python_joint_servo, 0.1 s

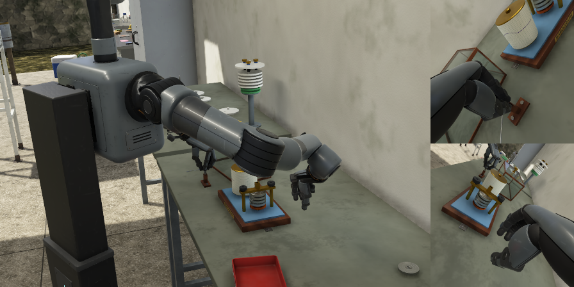R joints 5 76 -25 107 109 -42 -56, 481 -316 132, 6 13 -99, 51 85 15, 34, tips 17 21 123, 26 72 124, 6 72 124, -13 40 67. L joints 31 64 -59 100 75 -30 -18, 549 224 77, 4 -2 -100, -61 79 -4, 3, tips 17 -34 124, 24 -48 124, 6 -57 125, -13 -48 121. Torso joints 831. Base. Camera -629 -1216 837, 61 71 -34, 74 -67 -6
right.servo_j([0.080, 1.328, -0.444, 1.861, 1.897, -0.732, -0.983])
right.gripper.move(0.034)
right.move_thumb(0.017, 0.021, 0.123)
right.move_index(0.026, 0.072, 0.124)
right.move_middle(0.006, 0.072, 0.124)
right.move_ring(-0.013, 0.040, 0.067)
left.servo_j([0.537, 1.123, -1.027, 1.748, 1.305, -0.527, -0.317])
left.gripper.move(0.003)
left.move_thumb(0.017, -0.034, 0.124)
left.move_index(0.024, -0.048, 0.124)
left.move_middle(0.006, -0.057, 0.125)
left.move_ring(-0.013, -0.048, 0.121)
torso.move(0.831)
base.move(0.000, 0.000, 0.000)

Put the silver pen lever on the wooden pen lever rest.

right.servo_j([0.082, 1.327, -0.445, 1.860, 1.896, -0.733, -0.982])
left.servo_j([0.536, 1.114, -1.031, 1.737, 1.304, -0.524, -0.323])
left.gripper.move(0.000)
left.move_thumb(0.017, -0.042, 0.121)
left.move_index(0.024, -0.050, 0.124)
left.move_middle(0.006, -0.051, 0.123)
